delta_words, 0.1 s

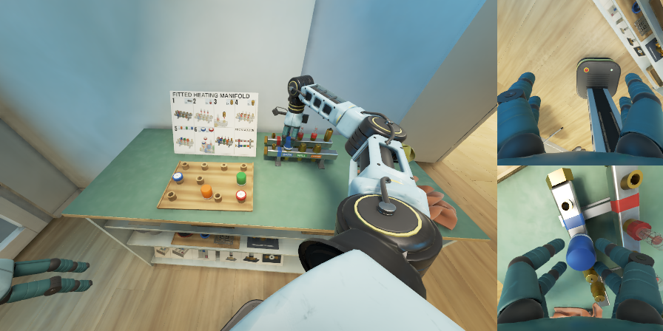R 181 421 607, 0 100 -1, 40 0 92, 38, tips 19 -27 131, 19 27 131, -19 27 131, -19 -28 131. L -346 346 33, 0 100 0, 75 0 66, 112, tips 19 66 131, 19 -66 131, -19 -66 131, -19 66 131. Base. Head -41 44. Camera 553, 0 69 72, 100 0 0

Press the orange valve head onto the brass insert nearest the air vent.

R left 16 up 27 near 9 open 6t500497500i500503500m500503500r500497500 B500500500
